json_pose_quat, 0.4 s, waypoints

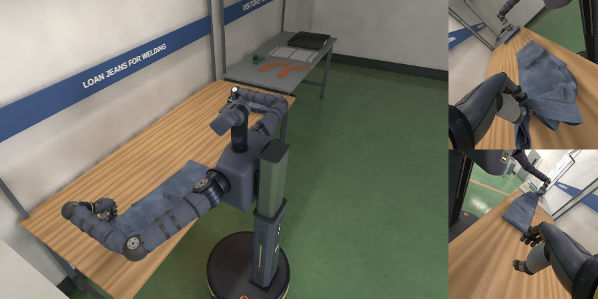R 390 -420 163, 0 25 -97, 0 97 25, 46, tips 15 16 124, 21 77 125, 4 77 126, -12 78 122, -27 79 109. L 458 436 155, 0 -16 -99, 0 99 -16, 4, tips 14 -27 123, 21 -46 124, 3 -47 125, -13 -47 122, -28 -49 110. Base. Camera -436 824 1184, 44 -64 -63, -84 -54 -4
{"right": {"position": [0.390, -0.420, 0.163], "rotation": [0.001, -0.001, 0.992, 0.128], "gripper": 0.046, "thumb": [0.015, 0.016, 0.124], "index": [0.021, 0.077, 0.125], "middle": [0.004, 0.077, 0.126], "ring": [-0.012, 0.078, 0.122], "little": [-0.027, 0.079, 0.109]}, "left": {"position": [0.458, 0.436, 0.155], "rotation": [0.000, -0.001, 0.997, -0.080], "gripper": 0.004, "thumb": [0.014, -0.027, 0.123], "index": [0.021, -0.046, 0.124], "middle": [0.003, -0.047, 0.125], "ring": [-0.013, -0.047, 0.122], "little": [-0.028, -0.049, 0.110]}, "base": [0.000, 0.000, 0.000]}

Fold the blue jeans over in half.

{"right": {"thumb": [0.015, 0.016, 0.125], "index": [0.021, 0.078, 0.125], "middle": [0.004, 0.078, 0.125]}, "left": {"position": [0.457, 0.412, 0.189], "rotation": [0.000, -0.001, 0.998, -0.066], "gripper": 0.000, "thumb": [0.019, -0.061, 0.109], "index": [0.018, -0.028, 0.115], "middle": [0.005, -0.037, 0.120], "little": [-0.028, -0.050, 0.110]}}
